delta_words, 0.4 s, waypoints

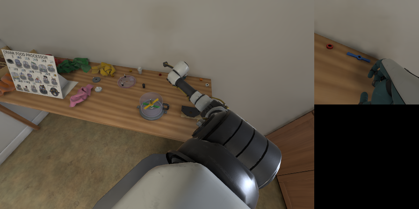R 141 603 676, -13 99 6, 43 0 90, 22, tips 17 21 106, 17 73 108, 6 43 74, -10 40 66, -21 39 59. Base. Head -43 53. Camera 690, 0 80 60, 100 0 0

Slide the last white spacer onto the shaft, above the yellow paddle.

R right 0 close 1t500500500i500500500m500500500r499500500l499500500 B457441510 E501500
